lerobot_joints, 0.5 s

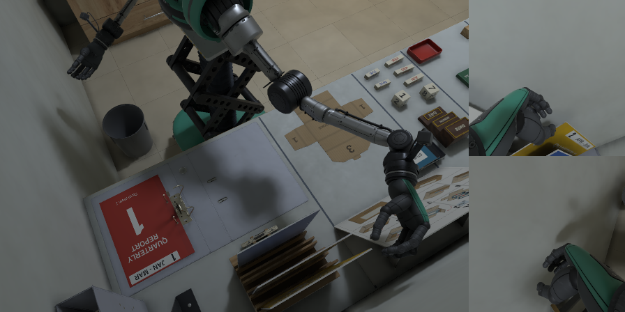R joints -12 43 -20 120 -22 -18 -164, 477 -159 915, 71 65 25, 56 -33 -76, 30, tips 15 24 124, 21 70 125, 4 70 125, -12 70 121, -27 72 109. L joints -11 58 109 52 72 -60 30, 113 925 1183, 99 13 -1, 13 -99 7, 20, tips 15 -29 124, 21 -64 125, 4 -64 125, -13 -65 121, -28 -67 109. Torso joints 288. Base. Camera 406 918 1824, -22 -42 -88, -84 54 -5
{"right_j1.pos": -12.2, "right_j2.pos": 42.5, "right_j3.pos": -20.2, "right_j4.pos": 119.8, "right_j5.pos": -21.9, "right_j6.pos": -17.5, "right_j7.pos": -163.7, "right_grip.pos": 32, "right_thumb_x.pos": 15.2, "right_thumb_y.pos": 24.2, "right_thumb_z.pos": 123.9, "right_index_x.pos": 20.9, "right_index_y.pos": 69.8, "right_index_z.pos": 125.2, "right_middle_x.pos": 4.0, "right_middle_y.pos": 69.5, "right_middle_z.pos": 125.4, "right_ring_x.pos": -12.5, "right_ring_y.pos": 70.2, "right_ring_z.pos": 121.4, "right_little_x.pos": -27.1, "right_little_y.pos": 72.3, "right_little_z.pos": 109.0, "left_j1.pos": -11.2, "left_j2.pos": 58.2, "left_j3.pos": 108.9, "left_j4.pos": 52.0, "left_j5.pos": 72.1, "left_j6.pos": -59.5, "left_j7.pos": 30.2, "left_grip.pos": 21, "left_thumb_x.pos": 14.5, "left_thumb_y.pos": -29.2, "left_thumb_z.pos": 124.4, "left_index_x.pos": 21.3, "left_index_y.pos": -64.0, "left_index_z.pos": 125.1, "left_middle_x.pos": 3.8, "left_middle_y.pos": -64.2, "left_middle_z.pos": 125.1, "left_ring_x.pos": -12.7, "left_ring_y.pos": -64.6, "left_ring_z.pos": 121.5, "left_little_x.pos": -27.8, "left_little_y.pos": -67.1, "left_little_z.pos": 109.2, "t1.pos": 287.9, "forward.pos": 0.0, "left.pos": 0.0, "turn_left.pos": 0.0}

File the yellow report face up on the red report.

{"right_j1.pos": -12.2, "right_j2.pos": 42.6, "right_j3.pos": -20.2, "right_j4.pos": 119.9, "right_j5.pos": -21.8, "right_j6.pos": -17.6, "right_j7.pos": -163.7, "right_grip.pos": 32, "right_thumb_x.pos": 15.0, "right_thumb_y.pos": 23.5, "right_thumb_z.pos": 123.8, "right_index_x.pos": 20.9, "right_index_y.pos": 69.7, "right_index_z.pos": 125.1, "right_middle_x.pos": 4.0, "right_middle_y.pos": 69.5, "right_middle_z.pos": 125.4, "right_ring_x.pos": -12.4, "right_ring_y.pos": 70.1, "right_ring_z.pos": 121.3, "right_little_x.pos": -27.1, "right_little_y.pos": 72.4, "right_little_z.pos": 109.0, "left_j1.pos": -9.3, "left_j2.pos": 56.1, "left_j3.pos": 102.1, "left_j4.pos": 55.6, "left_j5.pos": 73.6, "left_j6.pos": -55.4, "left_j7.pos": 32.5, "left_grip.pos": 11, "left_thumb_x.pos": 15.4, "left_thumb_y.pos": -34.5, "left_thumb_z.pos": 123.2, "left_index_x.pos": 21.3, "left_index_y.pos": -62.6, "left_index_z.pos": 125.0, "left_middle_x.pos": 3.8, "left_middle_y.pos": -62.5, "left_middle_z.pos": 124.6, "left_ring_x.pos": -12.7, "left_ring_y.pos": -63.6, "left_ring_z.pos": 121.5, "left_little_x.pos": -27.8, "left_little_y.pos": -65.1, "left_little_z.pos": 109.2, "t1.pos": 287.3, "forward.pos": 0.0, "left.pos": 0.0, "turn_left.pos": 0.0}
